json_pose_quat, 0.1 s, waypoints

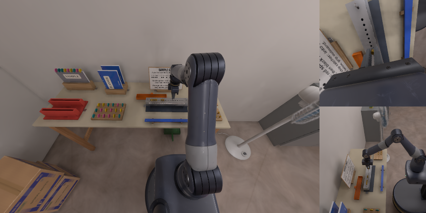R 580 49 128, 0 -1 -100, -100 1 0, 10. Base. Head 0 52. Camera 17 154 723, 62 0 -79, 0 -100 0
{"arm": {"position": [0.580, 0.049, 0.128], "rotation": [0.003, 0.702, -0.712, 0.000], "gripper": 0.010}, "base": [0.000, 0.000, 0.000], "head": [-0.001, 0.907]}

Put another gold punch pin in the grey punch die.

{"arm": {"position": [0.586, 0.084, 0.127], "rotation": [0.002, 0.702, -0.712, -0.002], "gripper": 0.000}, "base": [0.000, 0.001, -0.001], "head": [-0.003, 0.907]}
